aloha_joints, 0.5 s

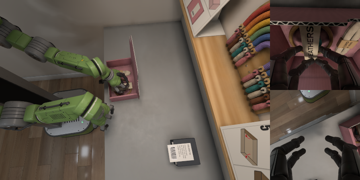R joints 6 -15 85 42 58 -145 -11, 505 -240 120, 1 0 -100, 45 90 0, 52, tips 19 -34 146, 18 34 147, -18 34 147, -18 -34 146. L joints -29 5 57 37 14 -91 -33, 616 -37 43, 43 1 -90, 0 100 0, 39, tips 18 16 147, 18 -39 146, -18 -8 146, -18 8 146. Torso joints 650. Base. Camera 650 -367 799, 3 35 -94, 99 -15 -2
[-0.504, 0.084, 0.994, 0.643, 0.250, -1.589, -0.583, 0.31, 0.018, 0.016, 0.147, 0.018, -0.039, 0.146, -0.018, -0.008, 0.146, -0.018, 0.008, 0.146, 0.100, -0.265, 1.491, 0.731, 1.015, -2.539, -0.193, 0.41, 0.019, -0.034, 0.146, 0.018, 0.034, 0.147, -0.018, 0.034, 0.147, -0.018, -0.034, 0.146, 0.650, 0.000, 0.000, 0.000]

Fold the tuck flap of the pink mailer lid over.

[-0.504, 0.084, 0.994, 0.643, 0.250, -1.589, -0.583, 0.60, 0.019, 0.036, 0.146, 0.018, -0.056, 0.147, -0.018, -0.036, 0.147, -0.018, 0.036, 0.147, 0.100, -0.265, 1.491, 0.731, 1.015, -2.539, -0.193, 0.41, 0.019, -0.034, 0.146, 0.018, 0.034, 0.147, -0.018, 0.034, 0.147, -0.018, -0.033, 0.146, 0.650, 0.000, 0.000, 0.000]
